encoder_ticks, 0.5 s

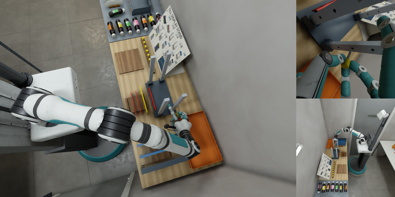R joints 30 69 65 50 75 -65, 672 -143 160, 16 77 -62, 97 0 26, 9, tips 0 -12 146, 89 -29 145, 8 11 146, -8 10 146, -98 -32 142. Torso joints 838. Base. Camera 423 -254 1026, 11 29 -95, 96 -27 3
2395,2839,2787,2622,2904,1312,9,0,-12,146,89,-29,145,8,11,146,-8,10,146,-98,-32,142,838,0,0,2048

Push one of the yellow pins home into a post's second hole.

2393,2835,2792,2623,2901,1311,8,0,14,127,89,-29,145,-5,-8,131,6,-11,129,-100,-32,139,838,0,0,2048
